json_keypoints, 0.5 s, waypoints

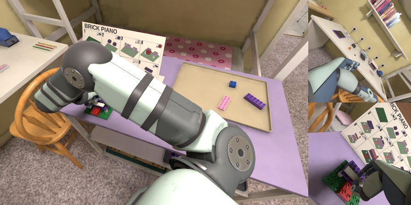R 573 -160 53, 0 0 -100, 41 -91 0, 5, tips 16 26 90, 15 50 92, 5 38 54, -8 36 48. L 501 261 257, 78 -62 9, -61 -73 31, 81, tips 13 10 103, 18 -89 104, 3 -89 105, -11 -90 102. Base. Head -47 53. Camera 104 -53 589, 40 -44 -80, -74 -68 0
{"right": {"points": [573.2, -160.0, 173.2, 567.6, -148.4, 53.2, 577.8, -171.5, 53.2], "thumb": [16.0, 25.9, 90.5], "index": [15.1, 49.6, 92.1], "middle": [5.0, 37.8, 54.0], "ring": [-8.3, 35.7, 48.2]}, "left": {"points": [407.2, 335.4, 246.2, 470.2, 224.6, 272.4, 531.7, 297.8, 240.9], "thumb": [12.6, 10.3, 103.3], "index": [17.8, -89.0, 104.3], "middle": [3.3, -89.5, 105.3], "ring": [-10.6, -90.1, 102.1]}, "base": [0.0, 0.0, 0.000], "head": [-0.827, 0.928]}

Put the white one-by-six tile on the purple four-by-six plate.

{"right": {"points": [570.6, -164.0, 171.7, 568.6, -153.9, 51.7, 576.8, -172.2, 51.7], "thumb": [16.4, 30.0, 88.5], "index": [16.1, 45.9, 90.5], "middle": [5.0, 37.3, 54.2], "ring": [-8.2, 35.3, 48.6]}, "left": {"points": [407.4, 335.3, 246.2, 470.3, 224.5, 272.2, 531.8, 297.7, 240.9]}, "base": [0.0, -0.1, 0.000], "head": [-0.825, 0.928]}
